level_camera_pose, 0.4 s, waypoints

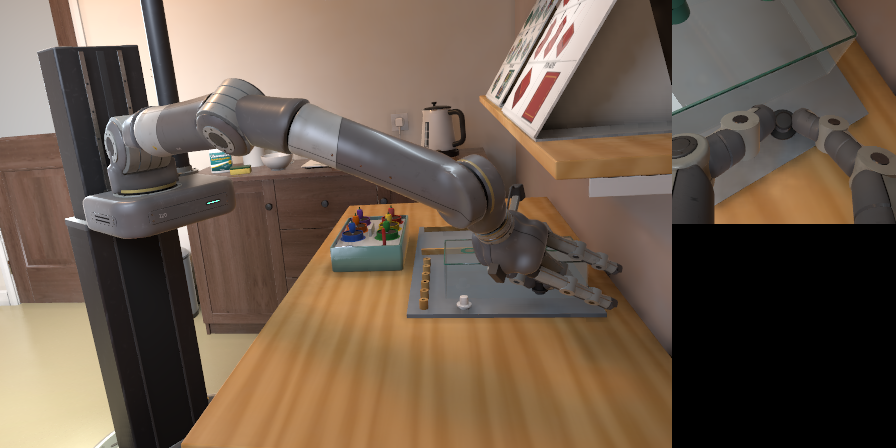R 313 364 865, 53 71 47, 73 -10 -67, 11, tips 0 -19 176, 30 116 164, 0 16 178, -30 119 162. Base. Camera 422, -2 26 97, 100 9 0
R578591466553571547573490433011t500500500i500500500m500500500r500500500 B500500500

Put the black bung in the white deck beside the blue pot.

R563579468552571548574491433000t500503499m500496498r500501499
